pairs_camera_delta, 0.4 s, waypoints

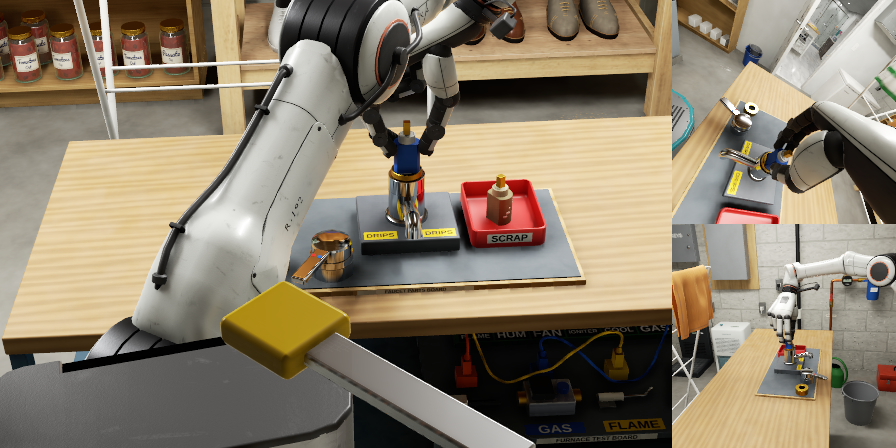R 94 -111 1468, 2 84 54, -98 -8 16, 24, tips 24 43 176, 35 88 178, 9 88 178, -14 61 79, -31 60 72. Camera 858, -3 -84 -54

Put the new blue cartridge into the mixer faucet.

position x=+0 y=+3 z=+2 rotation rx=+0.2 ry=+0.0 rz=+0.0 grip=-15 thumb thumb_x=+2 thumb_y=+37 thumb_z=-14 index index_x=-4 index_y=-19 index_z=-7 middle middle_x=-1 middle_y=-18 middle_z=-8 ring ring_x=+0 ring_y=+0 ring_z=+0 little little_x=+1 little_y=+0 little_z=+0
